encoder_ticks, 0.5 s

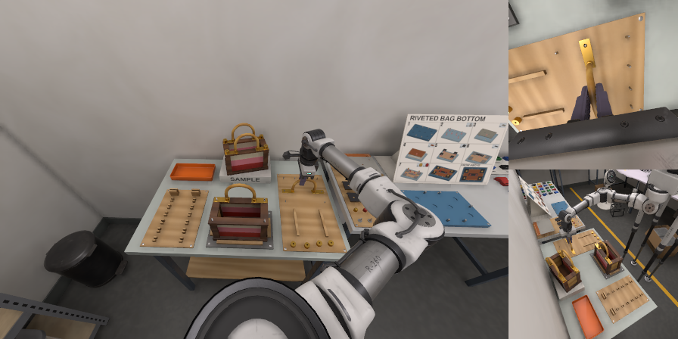R joints 62 86 -93 85 -94 86 -67, 785 -187 73, 0 0 -100, 100 1 0, 11. Torso joints 670. Base. Camera 252 3 659, 72 3 -70, 4 -100 0
2751,3029,990,3019,984,3031,1290,11,670,0,0,2048

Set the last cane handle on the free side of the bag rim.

2778,3101,1071,3132,1057,3112,1376,0,670,0,0,2048
